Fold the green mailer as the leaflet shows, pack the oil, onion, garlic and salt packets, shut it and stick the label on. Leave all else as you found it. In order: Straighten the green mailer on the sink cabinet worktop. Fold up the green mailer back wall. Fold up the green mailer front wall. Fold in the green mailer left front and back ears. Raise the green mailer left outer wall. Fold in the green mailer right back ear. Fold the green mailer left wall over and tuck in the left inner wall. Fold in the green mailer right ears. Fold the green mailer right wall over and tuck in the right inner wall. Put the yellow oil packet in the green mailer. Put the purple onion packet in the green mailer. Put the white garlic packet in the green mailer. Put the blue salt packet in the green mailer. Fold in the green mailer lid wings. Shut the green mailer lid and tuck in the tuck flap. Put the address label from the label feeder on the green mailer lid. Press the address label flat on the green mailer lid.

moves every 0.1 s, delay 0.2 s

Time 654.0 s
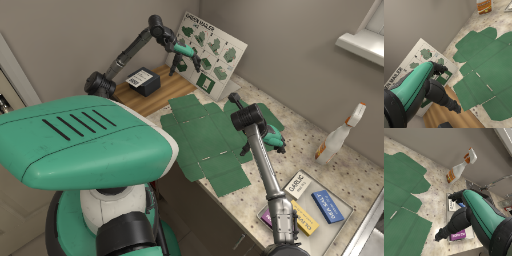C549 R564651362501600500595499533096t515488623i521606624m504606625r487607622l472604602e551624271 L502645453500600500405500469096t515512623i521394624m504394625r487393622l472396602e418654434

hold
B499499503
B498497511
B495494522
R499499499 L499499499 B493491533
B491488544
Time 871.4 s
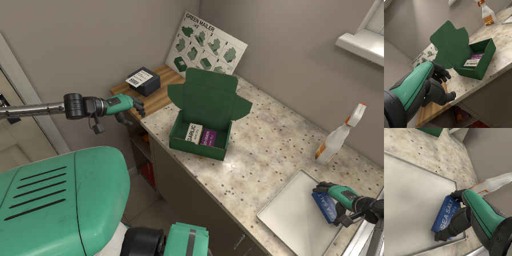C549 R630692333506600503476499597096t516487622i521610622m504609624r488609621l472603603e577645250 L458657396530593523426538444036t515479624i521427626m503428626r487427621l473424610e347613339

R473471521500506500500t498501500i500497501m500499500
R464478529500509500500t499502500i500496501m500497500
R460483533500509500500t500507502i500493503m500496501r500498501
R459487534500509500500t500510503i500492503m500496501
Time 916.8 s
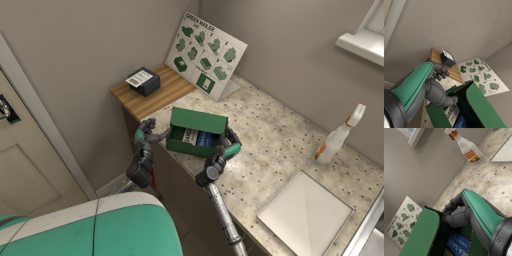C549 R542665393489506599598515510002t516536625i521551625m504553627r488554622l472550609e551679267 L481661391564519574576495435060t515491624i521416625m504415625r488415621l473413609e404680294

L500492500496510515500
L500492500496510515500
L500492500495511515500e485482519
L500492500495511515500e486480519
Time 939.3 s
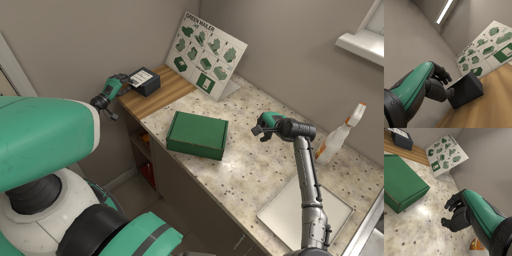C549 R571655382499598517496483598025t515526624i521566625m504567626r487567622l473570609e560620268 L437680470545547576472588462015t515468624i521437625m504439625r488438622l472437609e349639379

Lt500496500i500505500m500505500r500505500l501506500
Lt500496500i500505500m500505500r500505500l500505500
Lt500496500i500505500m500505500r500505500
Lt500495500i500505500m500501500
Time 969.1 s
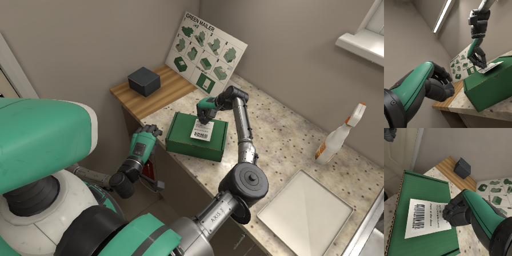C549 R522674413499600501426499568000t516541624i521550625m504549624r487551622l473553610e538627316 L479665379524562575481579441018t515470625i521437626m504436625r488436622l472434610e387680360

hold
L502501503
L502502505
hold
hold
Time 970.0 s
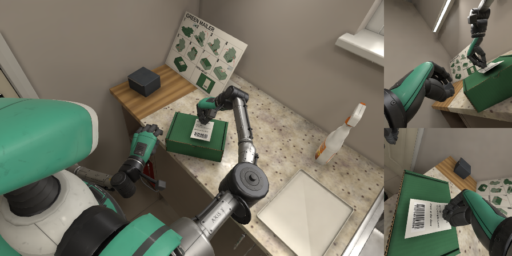C549 R522674413500600501426499568000t516541624i521550625m504549624r487551622l473553610e538627316 L480665380524562575481579441018t515470625i521437626m504436625r488436622l472434610e388680360

R497490483
R496497478
R496504480
R498508488
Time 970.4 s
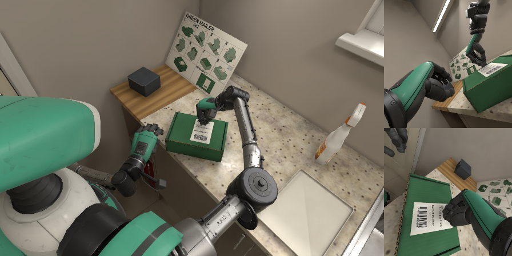C549 R522672408500600500426500568000t515541624i521551625m504549624r487551622l473553610e542626312 L480665381524562575481579441018t515470625i521437626m504436625r488436622l472434610e388680360

R499509496
R500509501t500503499i500497499
R500509501
R500509499t500505499i500497499
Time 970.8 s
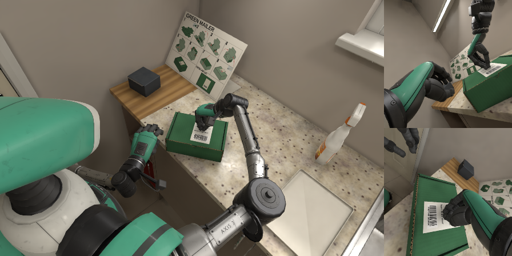C549 R521675404500600500426500568000t515541624i521551625m504549624r487551622l473553610e546628306 L480665381524562575481579441018t515470625i521437626m504436625r488436622l472434610e388680360

hold
Rt501505499
R500508500
R500501500
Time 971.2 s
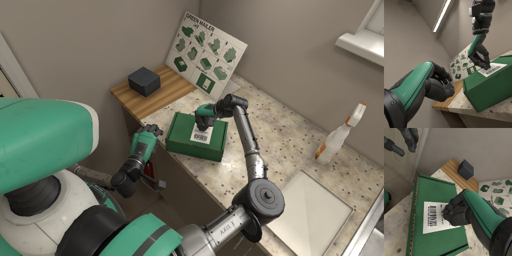C549 R521675404500600501426499568000t515541624i521550625m504549625r487551622l473553610e545629306 L480665380524562575481579441018t515470625i521437626m504436625r488436622l472434610e388680360

R500494499e502493500
R499491495
R498491489
R497498485
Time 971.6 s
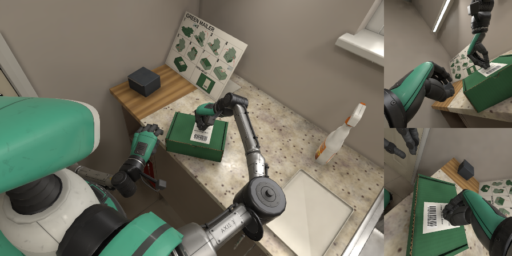C549 R520673403500600500426500568000t515541624i521551625m504549625r487551622l473553610e547627306 L480666381524562575481579441018t515470625i521437626m504436625r488436622l472434610e388680360

R498504486
R499508492
R499508498
R500509500
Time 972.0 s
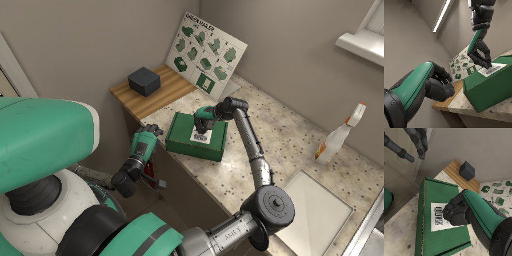C549 R519673398500600500426500568000t515541624i521551625m504549625r487551622l473553610e549627301 L480665380524562575481579441018t515470625i521437626m504436625r488436622l472434610e388680360

R500509500t501503499i499497499
R500509499t501505499i499497499
hold
hold
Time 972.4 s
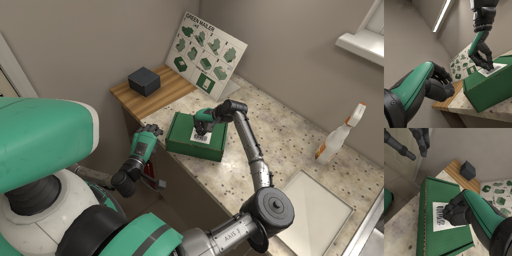C549 R519675398500600501426499568000t514541624i521551625m504549625r487551622l473553610e549628301 L480665380524562575481579441018t515470625i521437626m504436625r488436622l472434610e388680360

R500508500i500496499
R500501500
R500494500
R499491496t501503499i500497499
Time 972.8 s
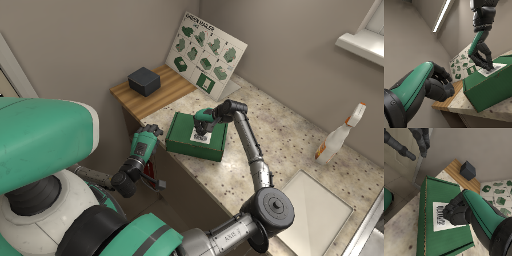C549 R519675398500600501426499568000t514542624i521551626m504549625r487551622l473553610e549628301 L480665380524562575481579441018t515470625i521437626m504436625r488436622l472434610e388680360

R498492490
R498498486
R498504487
R499507493
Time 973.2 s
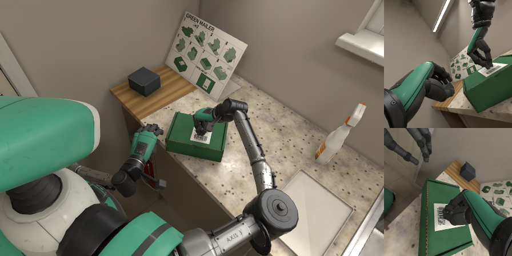C549 R518672394500600500426500568000t515541624i521551626m504549625r487551622l473553610e551628297 L480665381524562575481579441018t515470625i521437626m504436625r488436622l472434610e388680360

R500508499
R500509501
R499509500t501503499
R500509499t500504498
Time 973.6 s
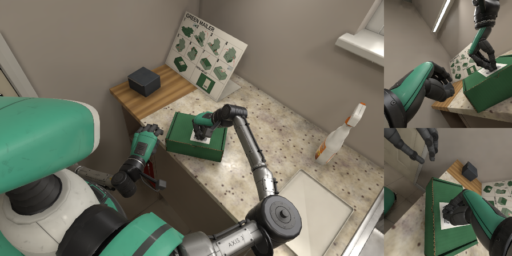C549 R518675393500600500426500568000t515541624i521551626m504549625r487551622l473553610e552629296 L480665381524562575481579441018t515470625i521437626m504436625r488436622l472434610e388680360

Rt501505498i499497498
R500509500
hold
R501508500
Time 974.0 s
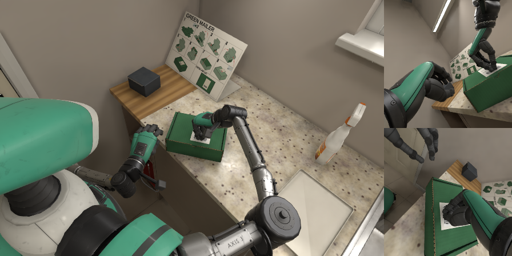C549 R518675393500600501426499568000t514541624i521551625m504549625r487551622l473553610e551629296 L480665380524562575481579441018t515470625i521437626m504436625r488436622l472434610e388680360

R500507500i500496499
R501506502
R501506504e499498504
R502505507
R502505509
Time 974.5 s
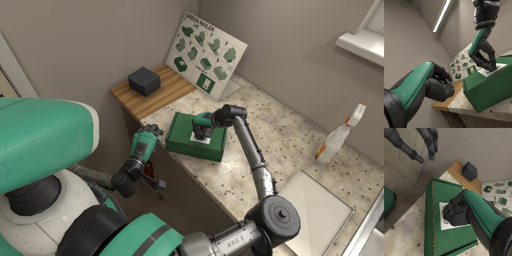C549 R518675393500600500426499567000t515541624i521550625m504549624r487551622l473553610e551629296 L480665380524562575481579441018t515470625i521437626m504436625r488436622l472434610e388680360

R502505508
hold
hold
hold
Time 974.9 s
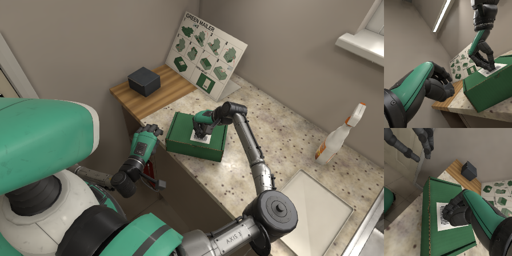C549 R518675395500600500426500567000t516541624i521550625m504549624r487551622l473553610e550628299 L480665380524562575481579441018t515470625i521437626m504436625r488436622l472434610e388680360

R502506509
R504506517
R505506521
R505507522
R505507521
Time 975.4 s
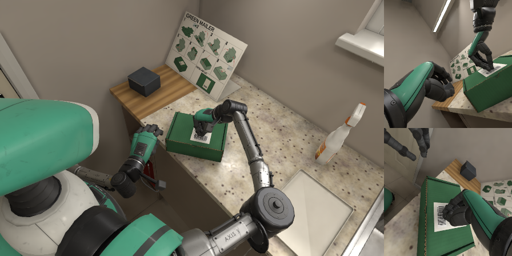C549 R519675399499600500426500567000t516541624i521550625m504549624r487551622l473553610e547628304 L480665380524561575481579441018t515470625i521437626m504436625r488436622l472434610e388680360

R505508520
R505508521
R505507521
R505504519
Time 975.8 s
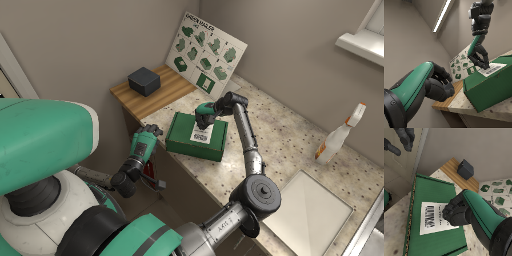C549 R521675408499600500426499567000t516541624i521550625m504549624r487551622l473553610e542628312 L480665380524561575481579441018t515470625i521437626m504436625r488436622l472434610e388680360

R504499516
R503494511
R501488505
R500490501
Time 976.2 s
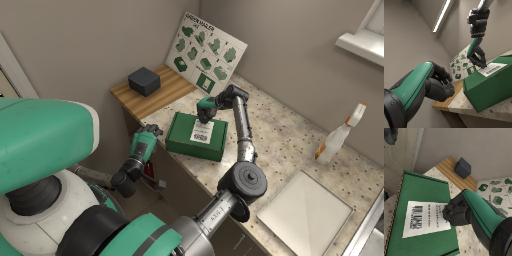C549 R523674414499600499426500568000t515541624i521550625m504549624r487551622l473553610e537627317 L480666381524562575481579441018t515470625i521437626m504436625r488436622l472434610e388680360

hold
R500499500
hold
R500498500 Lt500502500i500498500m500498500r500499500l501498500
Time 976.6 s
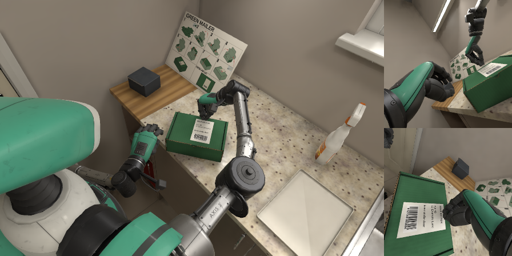C549 R523671415500600500426500568000t515541624i521551625m504549624r487551622l473553610e536625319 L480665381524562575481579441018t515470625i521437626m504436625r488436622l472434610e388680360

R501488499t500499500i500503500m500506501r500506501l499505500 Lt500508500i500493500m500493500r500493500l501492500
R504476497t500488501i501516502m500512501r500511500l497513501e504487498 Lt500513500i500487500m500487500r500489500l500488500
R518472489t500480501i500518501m500523502r500521500l498519500e512485490 Lt500514500i500486500m500486500r500488500l500487500
R533474479t500482500i500517499m500517500l500513500 Lr500490500l500490500
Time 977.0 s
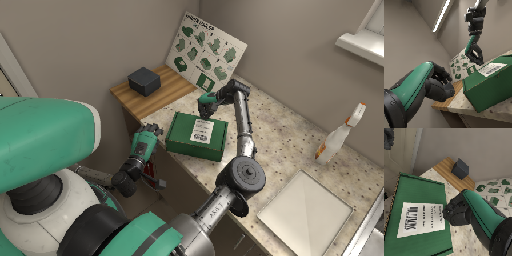C549 R524668415500600500426500568000t515541624i521553626m504552625r487554622l472556610e537622318 L480666381524562575481579441027t515474625i521432626m504432625r488431622l473429610e388680360

R541479471500500500500m500511500r500510500l501508499
R541483468m500504499r500504500l502505499
R540488465
R537491462e522497467
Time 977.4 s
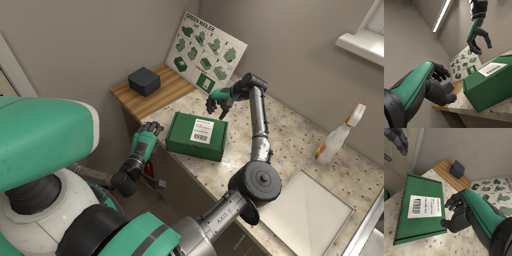C549 R537657405500600501426500568035t515521624i522572625m504572626r487572622l472572610e546619308 L480666381524562575481579441050t515486625i521420626m504420625r488420622l473417610e387680360

R536493460l500501500e520498466
R534494462e516499469
R521497477
R507500493
